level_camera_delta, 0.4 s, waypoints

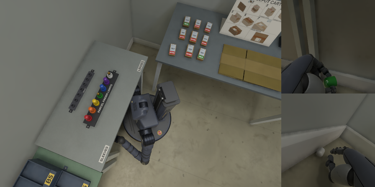R -154 1751 1123, -17 95 25, 3 -25 97, 36, tips 33 78 95, 23 120 117, 4 139 114, -10 37 59, -22 38 54. L -359 1509 117, -44 73 52, 89 32 32, 12, tips 15 -27 124, 16 -63 126, 7 -45 63, -11 -43 56, -22 -42 51. Base. Camera 1777, 0 94 34, 100 0 0

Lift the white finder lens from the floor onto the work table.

R465503507499500500501t500500501i500500501m500500500r500500500l501500500 L500500500500500500488t502488497i501511497m500500500r500501500l501501500 B500500499
